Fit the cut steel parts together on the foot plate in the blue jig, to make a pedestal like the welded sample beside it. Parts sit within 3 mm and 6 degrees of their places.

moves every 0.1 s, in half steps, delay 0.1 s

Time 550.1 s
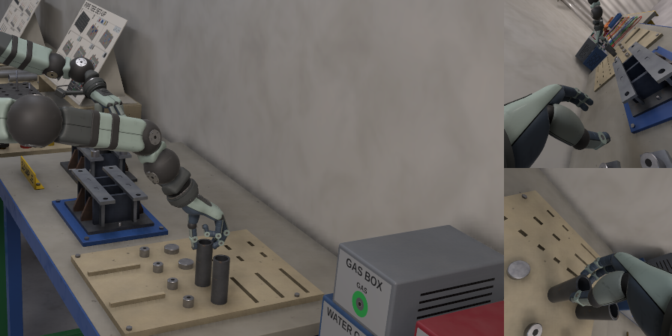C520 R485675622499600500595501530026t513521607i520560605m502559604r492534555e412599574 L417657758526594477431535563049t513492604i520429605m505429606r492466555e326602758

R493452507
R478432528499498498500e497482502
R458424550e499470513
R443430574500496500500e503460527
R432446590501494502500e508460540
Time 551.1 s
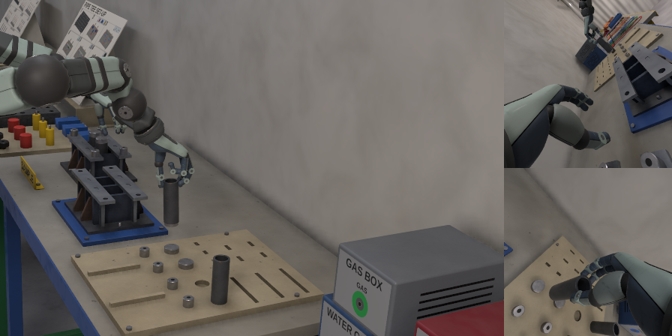C520 R463652654498600499593502536026t512521607i520560605m502559604r492534555e413583587 L417657758526594477431535563049t513492604i520429605m505429606r492466555e326602758

R424472600501496502500e500466590
R425472599498496501500e495470593
R425474599498494501500
R425474599501494502500
R425474599501494502500
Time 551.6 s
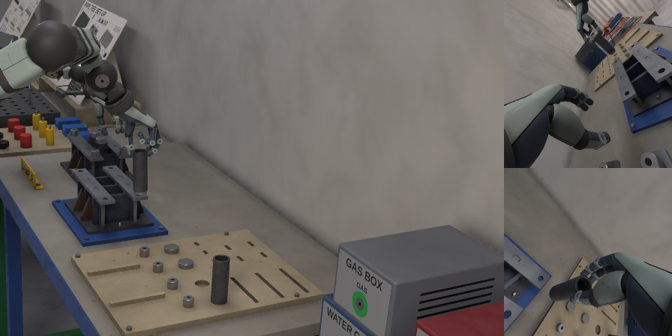C520 R445646679497600498592503540026t512521607i520560605m502559604r492534555e411573611 L417657758526594477431535563049t513492604i520429605m505429606r492466555e326602758

R425478599499494503500
R426488596501494502500
R436508585500494500500e474510590
R448524568500496500500
R469534541
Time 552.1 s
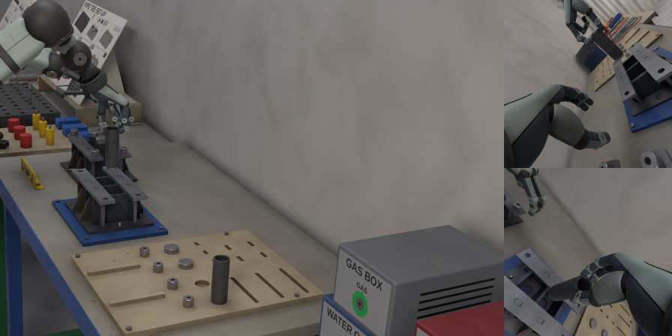C520 R424642708496600498589504545026t512521607i520560605m502559604r492534555e403569636 L417657758526594477431535563049t513492604i520429605m505429606r492466555e326602758

R488534515
R497520499
hold
hold
hold
